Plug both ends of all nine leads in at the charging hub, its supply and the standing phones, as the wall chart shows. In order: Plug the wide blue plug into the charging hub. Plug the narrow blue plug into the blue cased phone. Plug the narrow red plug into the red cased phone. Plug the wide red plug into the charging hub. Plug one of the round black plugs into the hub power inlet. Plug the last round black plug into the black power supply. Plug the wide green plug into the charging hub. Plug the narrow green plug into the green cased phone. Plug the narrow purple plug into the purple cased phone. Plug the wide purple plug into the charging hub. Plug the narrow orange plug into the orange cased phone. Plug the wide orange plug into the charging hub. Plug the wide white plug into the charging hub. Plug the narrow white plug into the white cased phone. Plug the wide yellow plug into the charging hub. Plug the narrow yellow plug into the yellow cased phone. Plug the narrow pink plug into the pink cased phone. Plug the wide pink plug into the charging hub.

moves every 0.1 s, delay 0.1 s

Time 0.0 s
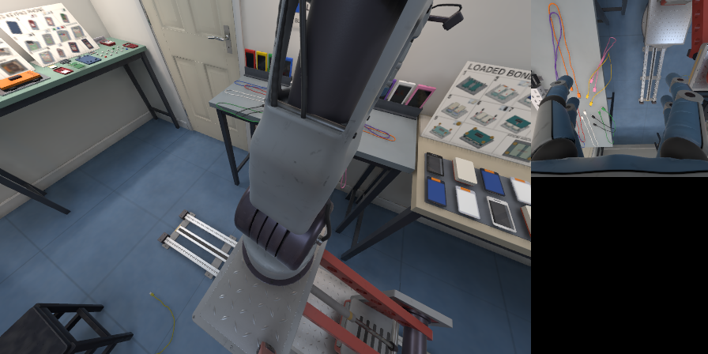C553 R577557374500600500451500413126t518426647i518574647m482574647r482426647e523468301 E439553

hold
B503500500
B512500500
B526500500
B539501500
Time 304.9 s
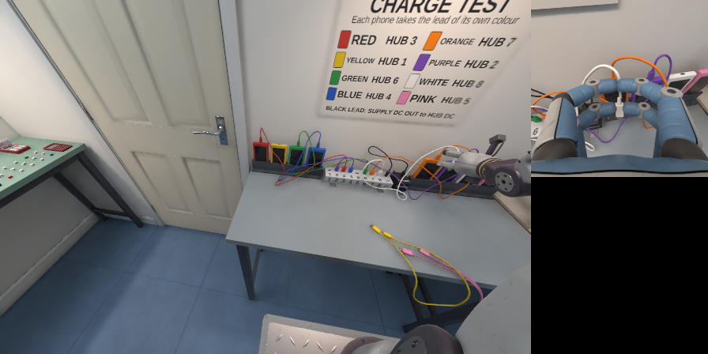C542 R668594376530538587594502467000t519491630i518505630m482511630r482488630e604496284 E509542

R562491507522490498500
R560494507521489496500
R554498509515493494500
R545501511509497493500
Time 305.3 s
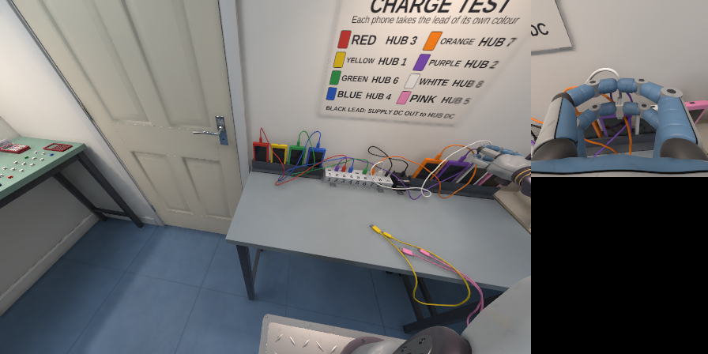C542 R693589379518510598598507481000t519491630i518505630m482511630r482488630e625515285 E509542

R531503513505500494500
R519508511503501496500
R507506508
R502505503
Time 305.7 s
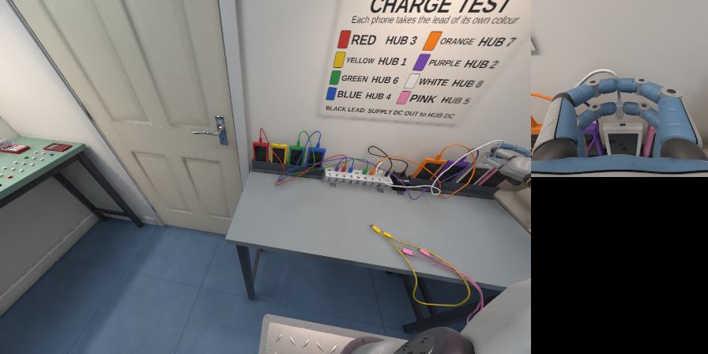C542 R707590384516500599599502484000t519491630i518505630m482511630r482488630e633530287 E509542

R500503501
R500503500
R500502500
hold
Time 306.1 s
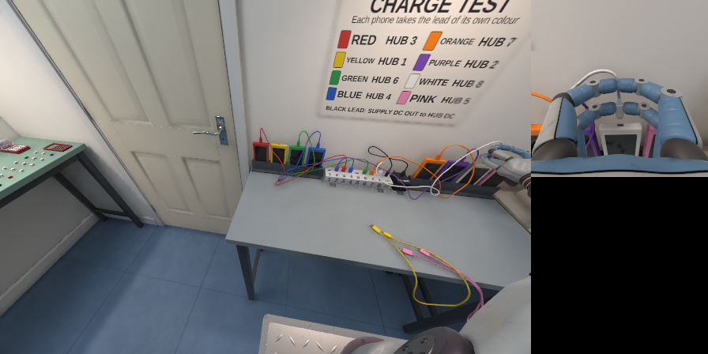C542 R708592384517500599599501483000t519491630i518505630m482511630r482488630e634532287 E509542

hold
hold
R500501500
hold
hold
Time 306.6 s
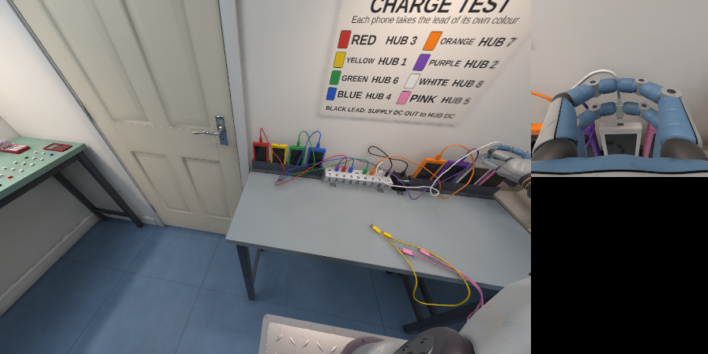C542 R708592384517500599599501483000t519491630i518505630m482511630r482488630e634532287 E509542

hold
hold
R500502499501500499500
R500505498502500499500
R500507498
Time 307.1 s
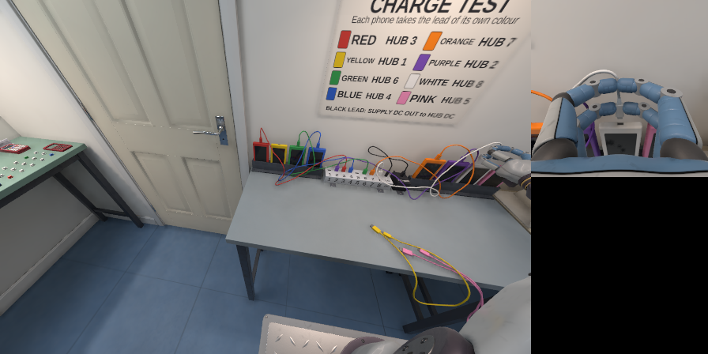C542 R708593384517499599599501483000t519491630i518504630m482511630r482488630e634532288 E509542

R500506499
R500505500
R500506500
R499507500
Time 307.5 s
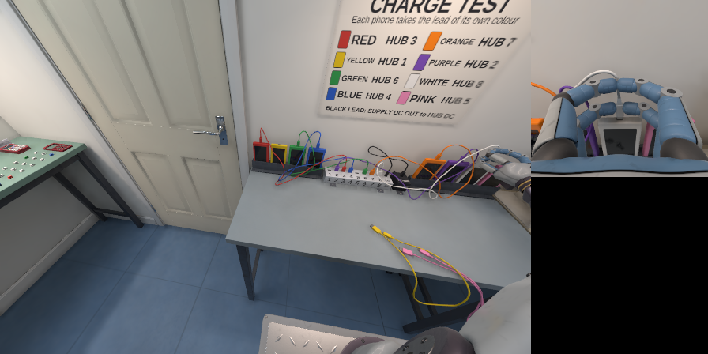C542 R708595384517498599599500483000t519491630i518504630m482511630r482488630e635534288 E509542

R499508500
R499510500
R500512500
R500513500
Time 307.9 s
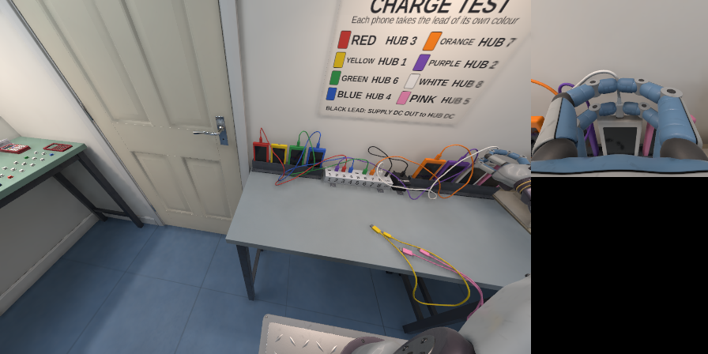C542 R708596384517497599599500483000t519491630i518504630m482511630r482488630e636535288 E509542

R500514500
R499513500
R499515500
R499517500
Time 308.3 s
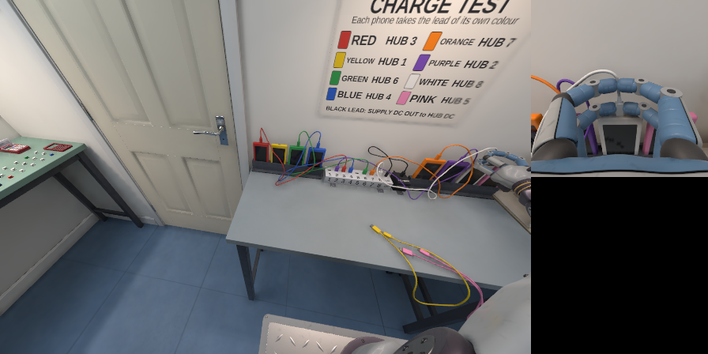C542 R708597384517497599599500483000t519491630i518504630m482511630r482488630e636536288 E509542

R500501501500500500500t500515490
R500500500
hold
Ri500478483r500522486
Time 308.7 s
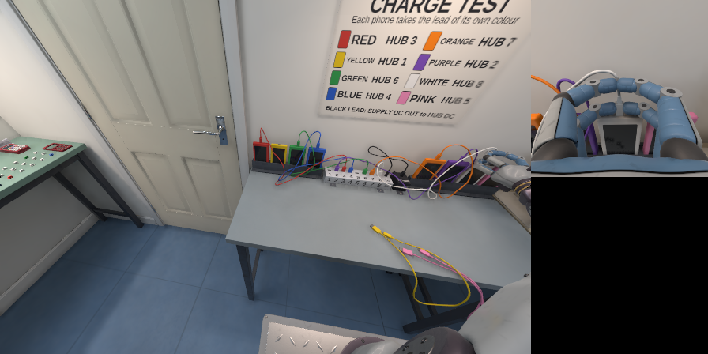C542 R708597384517497599599500483000t519491631i518504631m482511630r482488630e636536288 E509542

Rm500479486
hold
R500501500r500521486
Rt500508493i500487489m500486491r500514491
R500500499t500493498i500507497m500503498r500497498
R499500498t500480501i500524500m500517501r500483501
R499500497t500478500i500528500m500520501r500480501
R499498494m500519502r500481502
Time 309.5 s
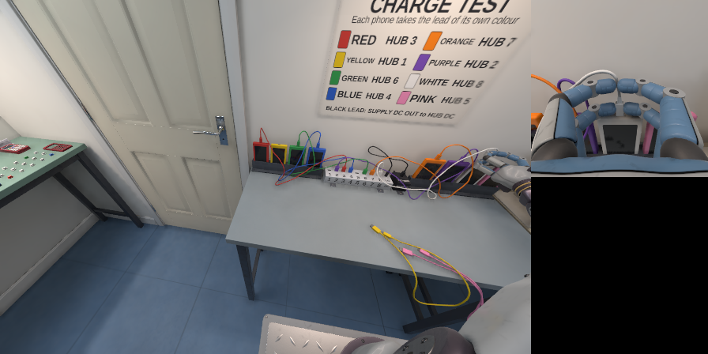C542 R707597383517497599599500483008t519485630i518509629m482515629r482485629e636536288 E509542

R498498488i500511500m500509500r500491500
R497498479t500499500i500503500m500503500r500497500
R495498472
R493498463m500499500r500501500
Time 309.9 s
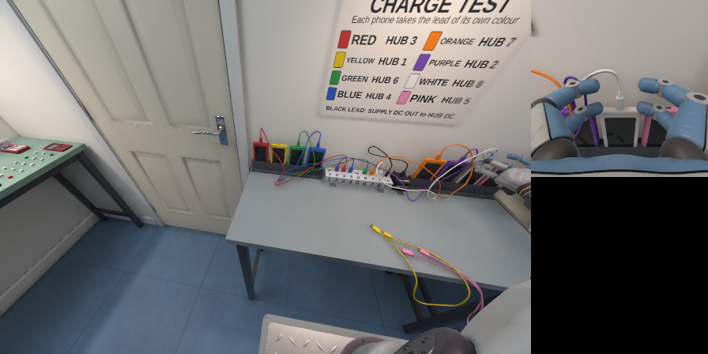C542 R707597379517497599599500483047t519468630i518531630m482532630r482468630e636533285 E509542

R490499459499500500500
R490499466496502497500
R489499479492505492500
R483499487487507485500
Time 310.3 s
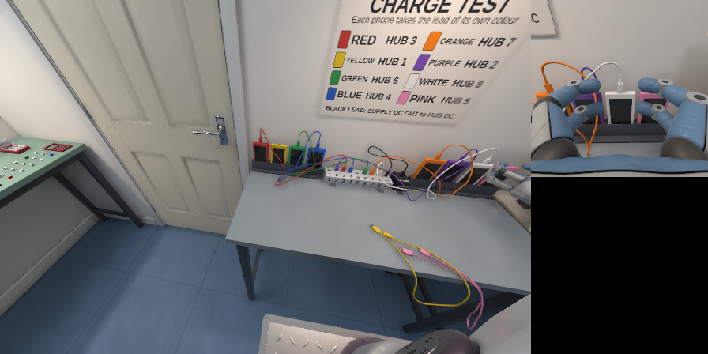C542 R703596363519500598598497481046t519469631i518531630m482531630r482469630e634523277 E509542

R475498488482508480500
R467499491479506478500
R461500496477503477500
R454502501476499477500
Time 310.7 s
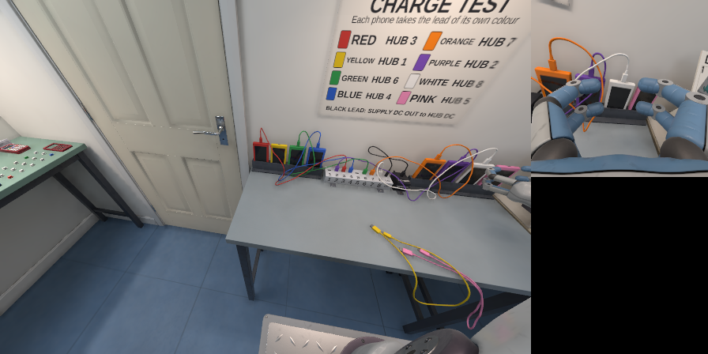C542 R694596359530514594592469476046t519469631i518531630m482531630r482469630e626511276 E509542

R447502504476496477500
R442504507476493478500
R439505508476490478500
R437507507477487479500
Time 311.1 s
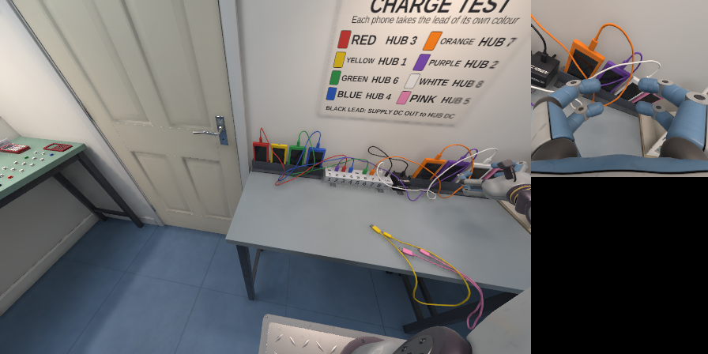C542 R674598359534534588577436495046t519469631i518531630m482531630r482469630e610497278 E509542

R435508507478485481500
R434508506479484482500
R434508505480483483500
R435510503481481484500
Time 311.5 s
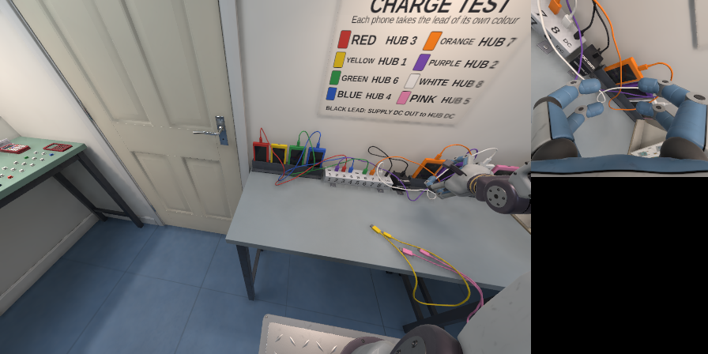C542 R647601362529551581554421530046t519469631i518531630m482531630r482469630e594488280 E509542

R435511502482479484500
R435511500483478485500
R434511499484477485500
R435511498484476485500
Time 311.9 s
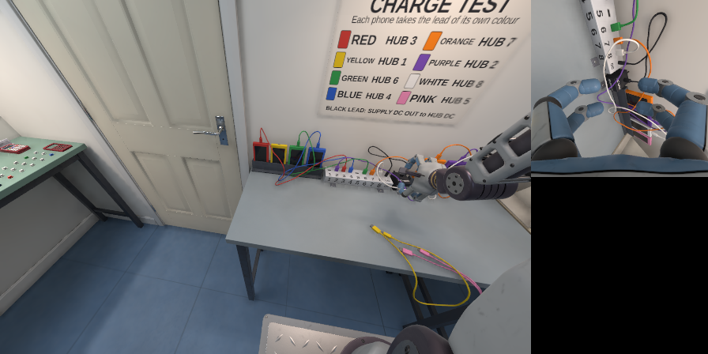C542 R617606362520566572518425564046t519469631i518531630m482531630r482469630e577481281 E509542

R435512496484474486500
R436512494485473486500
R437513493486472487500
R438512492487472487500
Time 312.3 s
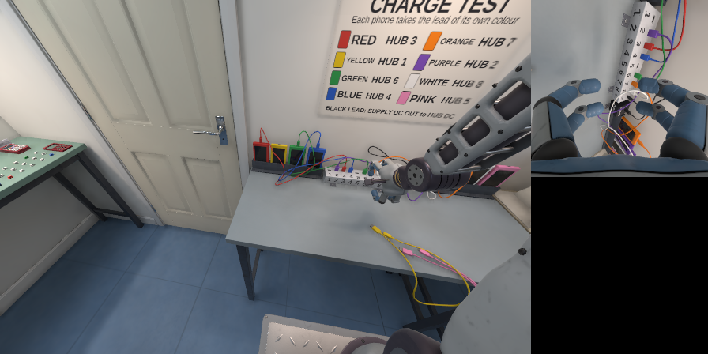C542 R594611360512576564483438577046t519469631i518531630m482531630r482469630e569479281 E509542

R440512491487471487500
R442513490487471488500
R444513490488470488500
R446513489489470489500
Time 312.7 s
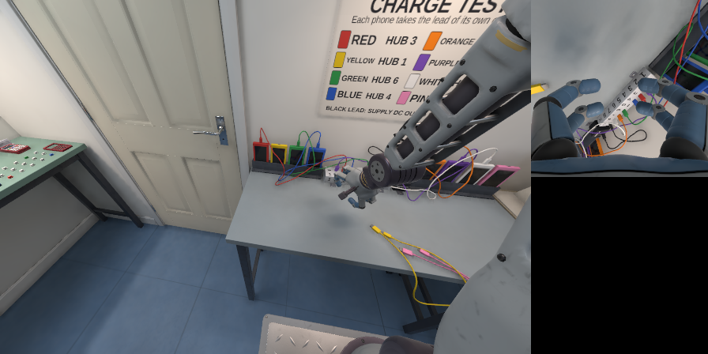C542 R570616356504585552443459571046t519469631i518531630m482531630r482469630e559478282 E509542

R447513488489470489500
R452513488490471490500
R456512488491473491500
R459513488491473491500
